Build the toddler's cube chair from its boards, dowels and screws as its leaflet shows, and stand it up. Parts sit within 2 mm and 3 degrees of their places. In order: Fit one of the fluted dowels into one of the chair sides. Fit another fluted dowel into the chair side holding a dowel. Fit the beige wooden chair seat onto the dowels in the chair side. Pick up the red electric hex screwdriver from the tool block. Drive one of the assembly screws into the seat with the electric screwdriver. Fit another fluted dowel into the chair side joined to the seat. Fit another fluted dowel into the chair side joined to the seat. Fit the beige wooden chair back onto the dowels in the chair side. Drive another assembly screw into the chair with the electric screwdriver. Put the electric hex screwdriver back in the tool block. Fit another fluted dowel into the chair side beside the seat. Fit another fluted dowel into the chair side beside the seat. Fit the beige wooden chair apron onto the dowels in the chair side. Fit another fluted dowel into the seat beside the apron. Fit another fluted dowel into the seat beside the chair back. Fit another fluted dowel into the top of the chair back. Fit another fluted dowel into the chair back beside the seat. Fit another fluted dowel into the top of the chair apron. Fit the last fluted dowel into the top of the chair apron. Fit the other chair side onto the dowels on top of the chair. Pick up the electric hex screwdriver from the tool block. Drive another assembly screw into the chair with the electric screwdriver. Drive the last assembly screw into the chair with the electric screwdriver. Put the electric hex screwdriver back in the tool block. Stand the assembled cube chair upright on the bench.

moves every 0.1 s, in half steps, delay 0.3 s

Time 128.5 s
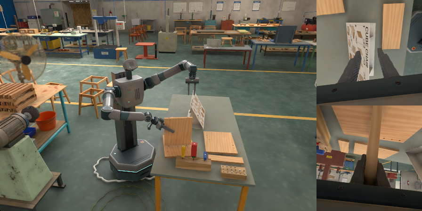C526 R532767655582557503496500600018e391718652 L582725758500600500400500506045e568672842

R500526500502500496500
R499528502
R499528502
hold
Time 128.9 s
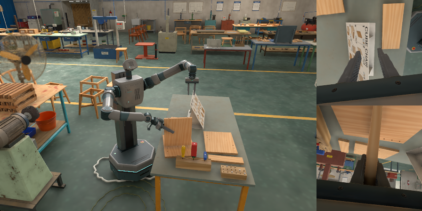C526 R531768655583556503496500600018e391719652 L581725758500600500400500506045e568671841

hold
R499518502
R499510502
R499502502
R501498503500500500524
hold
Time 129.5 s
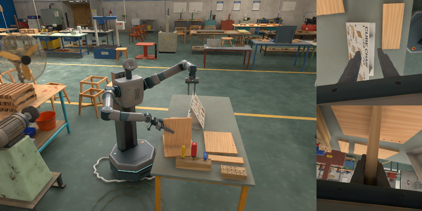C526 R531769655583556503496500600018e391719652 L581725758500600500400500506045e569672841

R501496503501500498500
hold
R493496501
R487490500
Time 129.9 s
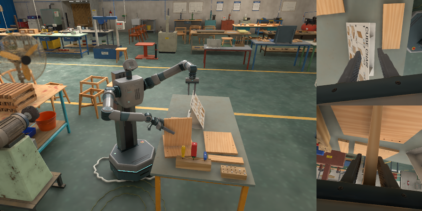C526 R532769655583556503496500600042e391719652 L582725758500600500400500506045e568672841

R473480500
R451460499e458476494
R428442499e437462495
R411424497
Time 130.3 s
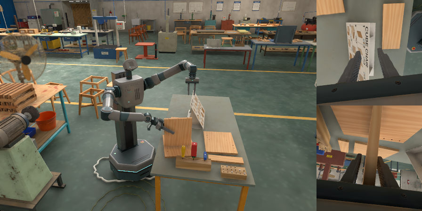C526 R531768655583555504496499600042e391719652 L582725758500600500400500506045e568671841

R400418498
R394414497501500503500
R388420498501500507500
R380434501502504517500
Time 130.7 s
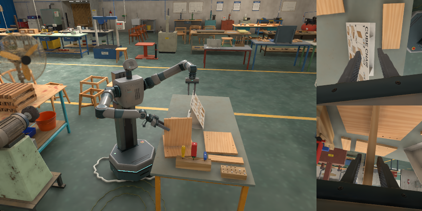C526 R519758654583555503496500600042e380714651 L581725758500600500400500506045e569671841

R370454503504506527500e415448517
R363466503504508536500
R359472503504508540500
R358476505505508543500
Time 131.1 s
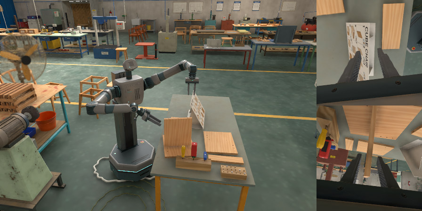C526 R500745654580559502498499600042e363707652 L581725758500600500400500506045e568671841

R355476506505510543500
R355474506505510543500e444458525
R355474506505510543500e449460525
R353472505505510543500e453464525
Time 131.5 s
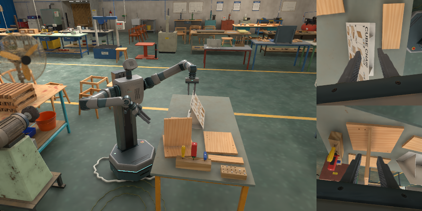C526 R477741654566576500504497600042e349698656 L581725758500600500400500506045e569671841

R353472505505510543500e459472524
R353472505505508543500e463472524
R353470505505508543500
R353470505505510543500
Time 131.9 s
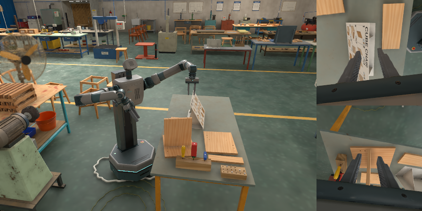C526 R452736655546589498511496599042e339692661 L581725758500600500400500506045e569671841

R355468506505510543500
R364470506504510540500
R380472505504508536500
R408480504503506529500
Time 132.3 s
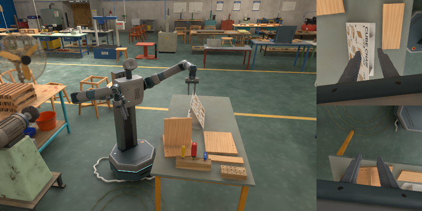C526 R428731656524597499518497598042e330688665 L581725758500600500400500506045e569671841

R437484504503504520500e494488508
R465492502502502513500
hold
hold
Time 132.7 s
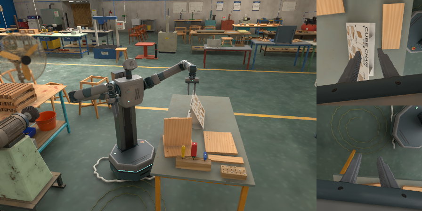C526 R409727656506600500522499597042e325687668 L581725758500600500400500506045e569671841

hold
hold
hold
hold
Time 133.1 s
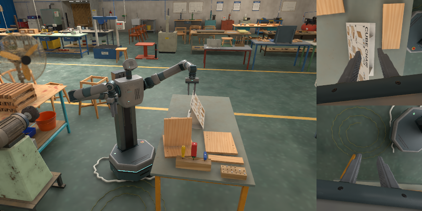C526 R406727656502600501523499597042e325686669 L581725758500600500400500506045e569671841

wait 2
B503497496
B511490486
B523480472
R496506491 B533471459
B540464450
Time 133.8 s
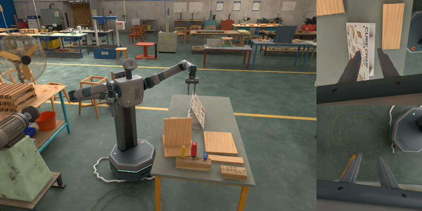C526 R405727656501600501523499597042e324686669 L581725757500600500400500507045e569671840

B543461446
B542461447
B536466453
B528474464
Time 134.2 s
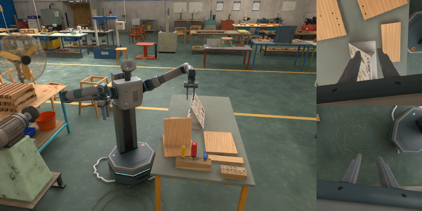C526 R387727641501600501534499594042e308686663 L573725722500600500402500518045e569671806

B517485477
hold
hold
hold
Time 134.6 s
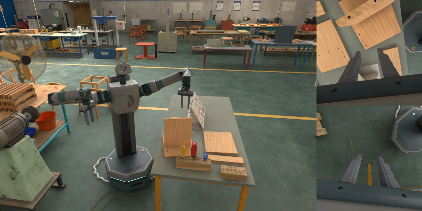C526 R361728625502600501546498589042e286686658 L556725680501600501405500531045e565671765

hold
R497504494
hold
hold
